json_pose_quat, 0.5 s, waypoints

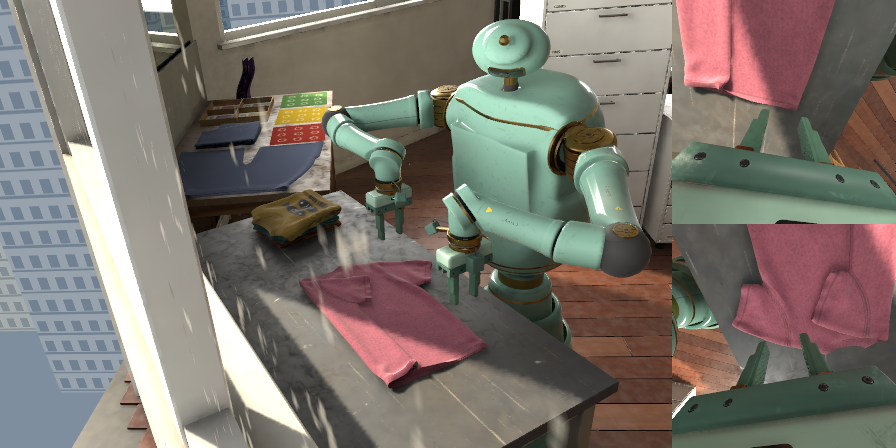R 369 -103 939, 0 -1 -100, 100 0 0, 44. L 395 224 940, -1 1 -100, -100 1 1, 42. Base. Camera 1073 1029 1676, -39 -80 -47, -88 47 -8
{"right": {"position": [0.369, -0.103, 0.939], "rotation": [0.003, 0.707, 0.707, -0.001], "gripper": 0.044}, "left": {"position": [0.395, 0.224, 0.940], "rotation": [0.002, -0.704, 0.710, 0.006], "gripper": 0.042}, "base": [0.000, 0.000, 0.000]}

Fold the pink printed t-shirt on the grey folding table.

{"right": {"position": [0.271, -0.080, 0.845], "rotation": [0.002, 0.707, 0.707, -0.001], "gripper": 0.041}, "left": {"position": [0.365, 0.238, 0.846], "rotation": [0.001, -0.705, 0.710, 0.006], "gripper": 0.038}}
